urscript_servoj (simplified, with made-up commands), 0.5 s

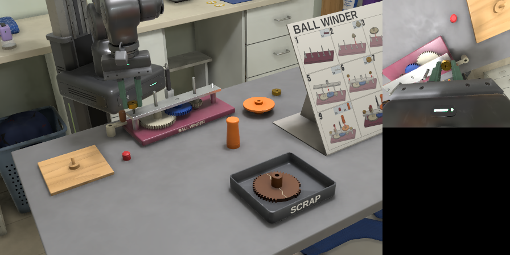R joints 27 33 93 0 53 -166, 433 -268 94, 0 0 -100, -66 -75 0, 24. Torso joints 487. Camera 1176 -895 543, -58 65 -48, 77 63 -7
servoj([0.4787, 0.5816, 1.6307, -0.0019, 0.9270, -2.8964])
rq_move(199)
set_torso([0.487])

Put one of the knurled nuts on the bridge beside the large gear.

servoj([0.4780, 0.6005, 1.6384, -0.0019, 0.8996, -2.8954])
rq_move(255)
